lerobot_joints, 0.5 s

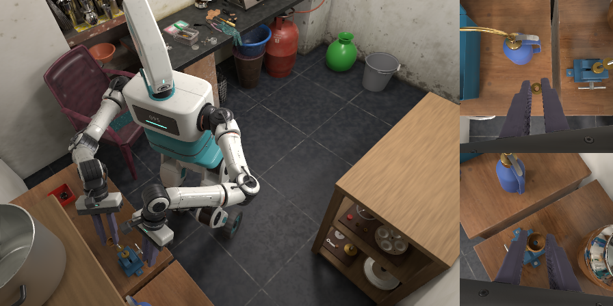R joints 83 -6 -53 68 -129 96 29, 591 98 1058, 42 24 -88, 51 -86 1, 27. L joints 88 44 -58 87 -104 100 24, 591 262 1078, 38 -10 -92, -24 -97 0, 16. Torso joints 336. Base. Camera 765 689 2040, -53 -32 -79, -45 89 -5
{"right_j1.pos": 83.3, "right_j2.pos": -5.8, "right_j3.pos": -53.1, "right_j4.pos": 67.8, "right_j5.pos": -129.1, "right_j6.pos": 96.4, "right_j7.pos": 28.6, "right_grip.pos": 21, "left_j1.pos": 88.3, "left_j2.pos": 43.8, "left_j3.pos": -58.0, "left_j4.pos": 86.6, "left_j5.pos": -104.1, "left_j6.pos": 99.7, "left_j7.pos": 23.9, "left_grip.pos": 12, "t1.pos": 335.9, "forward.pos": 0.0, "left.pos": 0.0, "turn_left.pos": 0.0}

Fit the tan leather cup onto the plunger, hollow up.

{"right_j1.pos": 83.3, "right_j2.pos": -6.9, "right_j3.pos": -53.3, "right_j4.pos": 67.1, "right_j5.pos": -128.4, "right_j6.pos": 95.2, "right_j7.pos": 27.2, "right_grip.pos": 20, "left_j1.pos": 88.3, "left_j2.pos": 43.8, "left_j3.pos": -57.9, "left_j4.pos": 86.6, "left_j5.pos": -104.1, "left_j6.pos": 99.6, "left_j7.pos": 23.9, "left_grip.pos": 0, "t1.pos": 335.9, "forward.pos": -0.2, "left.pos": 0.0, "turn_left.pos": 0.0}
